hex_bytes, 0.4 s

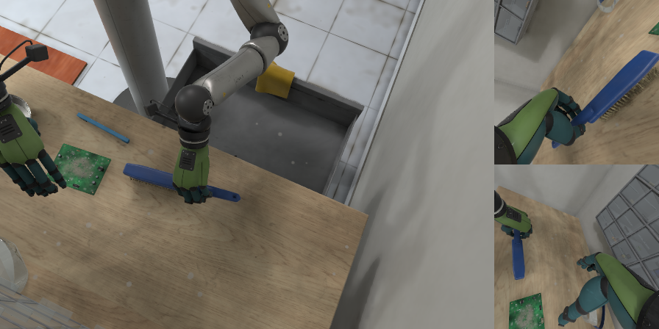R -335 747 285, 0 100 0, 50 0 -87, 96, tips 15 -12 123, 21 106 124, 4 106 125, -13 107 122, -28 104 102. L -68 925 290, 23 97 -9, 32 1 95, 16, tips 15 -31 124, 22 -62 126, 5 -62 125, -13 -62 121, -27 -58 110. Camera 1872, 5 93 35, 100 -5 0

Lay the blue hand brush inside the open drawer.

8008008008008008000008008008008008008008008008008008008008008008007B48006DC800800800FD1800800800800800800800800800800800800800800800
